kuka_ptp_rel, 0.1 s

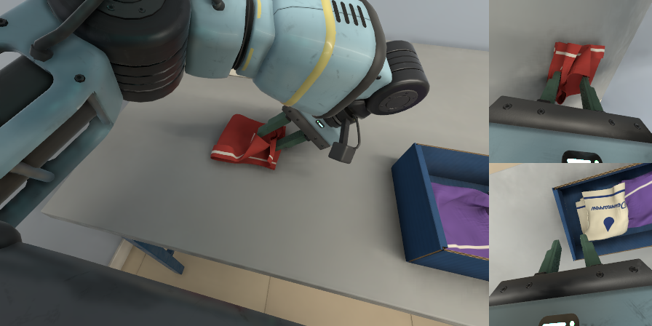R joints 139 80 -81 103 -82 110 -156, 446 -486 138, 1 1 -100, 0 100 1, 35. L joints 138 -10 -113 67 99 -114 71, 525 37 31, -2 69 -73, 1 73 69, 36. Torso joints 254. Base. Head 14 55. Camera 229 18 363, 56 14 -82, 24 -97 0

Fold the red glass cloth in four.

R: PTP_REL {A1 0.13, A2 -0.03, A3 0.11, A4 -0.03, A5 0.05, A6 0.17, A7 0.02}
L: PTP_REL {A1 0.99, A2 0.43, A3 0.17, A4 0.61, A5 1.30, A6 1.66, A7 0.14}
L: GRIP(36.1)
SET_torso({t1 -1.1})
